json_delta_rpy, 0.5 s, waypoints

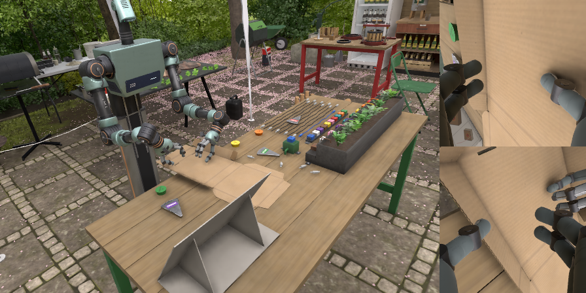R 464 -134 105, 1 57 -82, 36 76 53, 48, tips 0 -33 146, 12 32 147, -12 32 147. L 497 13 46, 3 -75 -66, -2 66 -75, 64, tips 0 40 145, 12 -41 147, -12 -41 146. Base. Camera 1465 -907 832, -59 65 -48, 76 64 -8

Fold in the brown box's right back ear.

{"right": {"position": {"x": 105.2, "y": -23.1, "z": -13.2}, "rotation": {"roll": -8.9, "pitch": 18.2, "yaw": -36.9}, "grip": 0.39, "thumb": {"thumb_x": 0.0, "thumb_y": -0.7, "thumb_z": 0.5}, "index": {"index_x": 0.0, "index_y": -0.3, "index_z": 0.2}, "middle": {"middle_x": 0.0, "middle_y": 0.3, "middle_z": 0.1}}, "left": {"position": {"x": -1.6, "y": -0.2, "z": -10.8}, "rotation": {"roll": -0.3, "pitch": 0.4, "yaw": -0.1}, "grip": 0.70, "thumb": {"thumb_x": 0.0, "thumb_y": 24.0, "thumb_z": -1.0}, "index": {"index_x": 0.0, "index_y": 0.5, "index_z": 0.0}, "middle": {"middle_x": 0.0, "middle_y": -0.2, "middle_z": -0.2}}, "base": {"forward": 0.1, "left": 0.1, "turn_left": 0.0}}
